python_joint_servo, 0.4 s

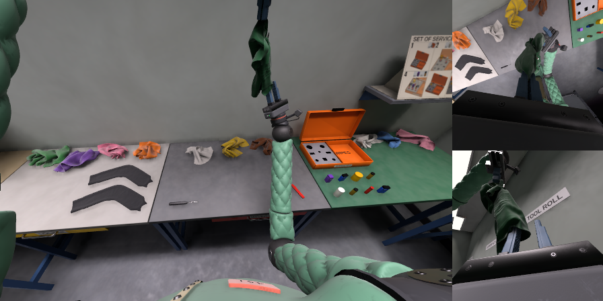R joints 17 0 7 116 133 -31 -101, 749 -242 1341, 44 31 85, 57 -82 0, 30. L joints 124 10 -92 80 122 -99 38, 707 -162 1558, 0 0 -100, -57 -82 0, 3. Torso joints 819. Base. Head -5 44. Camera 146 -9 1581, 71 -6 -70, -9 -100 0
right.servo_j([0.289, 0.004, 0.121, 2.028, 2.318, -0.546, -1.769])
right.gripper.move(0.030)
left.servo_j([2.168, 0.171, -1.600, 1.400, 2.135, -1.735, 0.656])
left.gripper.move(0.003)
torso.move(0.819)
base.move(0.000, 0.000, 0.000)
head.move(-0.088, 0.767)

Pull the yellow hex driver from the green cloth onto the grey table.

right.servo_j([0.289, 0.002, 0.121, 2.027, 2.317, -0.545, -1.769])
right.gripper.move(0.022)
left.gripper.move(0.002)
